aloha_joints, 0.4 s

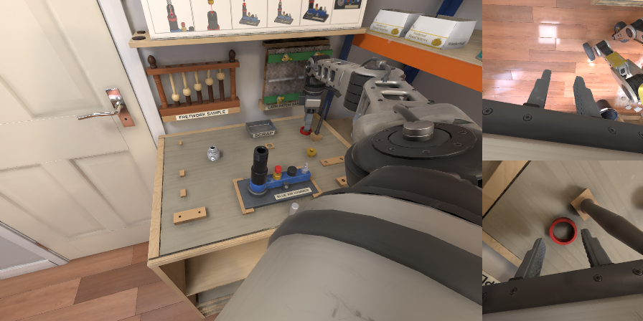R joints 64 75 -71 33 -92 83 109, 320 -720 54, -6 -3 -100, -47 88 1, 55. L joints 125 79 -104 128 108 -102 4, 310 309 239, 0 0 -100, -71 -70 0, 35. Torso joints 469. Base. Head -49 44. Camera 94 -62 466, 47 -54 -69, -75 -66 0
[2.181, 1.385, -1.815, 2.233, 1.877, -1.778, 0.076, 0.32, 1.119, 1.304, -1.242, 0.571, -1.604, 1.442, 1.907, 0.50, 0.469, 0.000, 0.000, 0.000, -0.854, 0.768]

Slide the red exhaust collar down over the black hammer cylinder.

[2.180, 1.384, -1.815, 2.233, 1.878, -1.778, 0.076, 0.32, 1.112, 1.305, -1.243, 0.577, -1.602, 1.435, 1.909, 0.50, 0.469, 0.000, 0.000, 0.000, -0.854, 0.768]
